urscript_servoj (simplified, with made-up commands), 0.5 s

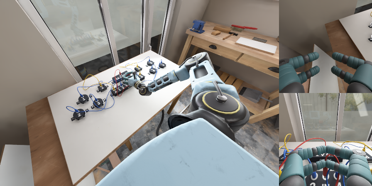R joints 76 64 -122 104 -48 -58 -133, 592 -319 117, 100 0 -5, 0 -100 0, 0, tips 19 -3 108, 19 6 108, -19 6 106, -19 -6 107. L joints -27 43 33 136 46 -65 86, 459 393 182, 78 0 -62, -18 -96 -23, 26, tips 19 21 109, 19 -21 109, -19 -21 109, -19 21 109. Torso joints 693. Base. Head -40 52. Camera 110 -48 586, 47 -39 -79, -64 -77 0
right: servoj([1.3297, 1.1174, -2.1291, 1.8124, -0.8375, -1.0189, -2.3157])
right: rq_move(255)
right: set_thumb([0.019, -0.003, 0.108])
right: set_index([0.019, 0.006, 0.108])
right: set_middle([-0.019, 0.006, 0.106])
right: set_ring([-0.019, -0.006, 0.107])
left: servoj([-0.4712, 0.7516, 0.5792, 2.3661, 0.7982, -1.1369, 1.5044])
left: rq_move(196)
left: set_thumb([0.019, 0.021, 0.109])
left: set_index([0.019, -0.021, 0.109])
left: set_middle([-0.019, -0.021, 0.109])
left: set_ring([-0.019, 0.021, 0.109])
set_torso([0.693])
set_base([0.000, 0.000, 0.0000])
set_head([-0.6970, 0.9090])

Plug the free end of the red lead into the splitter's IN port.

right: servoj([1.3223, 1.0926, -2.1227, 1.7720, -0.8303, -1.0073, -2.2979])
right: set_thumb([0.019, 0.009, 0.097])
right: set_index([0.019, -0.012, 0.091])
right: set_middle([-0.019, -0.009, 0.092])
right: set_ring([-0.019, 0.009, 0.092])
left: servoj([-0.4692, 0.7532, 0.5768, 2.3644, 0.7974, -1.1367, 1.5054])
left: rq_move(195)
left: set_index([0.019, -0.020, 0.109])
left: set_ring([-0.019, 0.020, 0.109])
set_base([0.000, 0.000, 0.0002])
